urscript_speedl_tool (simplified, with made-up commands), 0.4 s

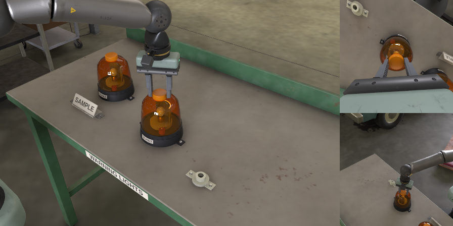R -39 509 765, 0 100 0, -99 0 17, 43. Camera 662, -1 61 79, 100 2 0

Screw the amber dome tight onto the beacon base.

speedl(in_tool([0.001, 0.001, -0.001, 0.00, 0.00, 0.95]), a=5)
rq_move(179)
